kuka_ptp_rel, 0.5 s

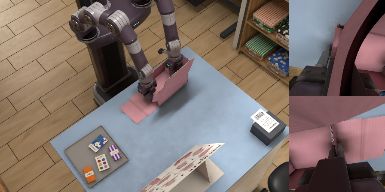R joints -8 49 14 94 -1 20 5, 487 -128 16, 7 0 -100, 8 -100 0, 6. L joints -16 50 6 103 -6 16 26, 469 82 25, 9 0 -100, 8 -100 0, 46. Torso joints 724. Base. Camera 1338 -719 1584, -46 31 -83, 63 77 -7

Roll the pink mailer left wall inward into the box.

R: GRIP(0.0)
L: PTP_REL {A1 0.02, A2 -0.01, A3 0.06, A4 -0.05, A5 0.33, A6 -0.10, A7 -0.30}
L: GRIP(43.0)
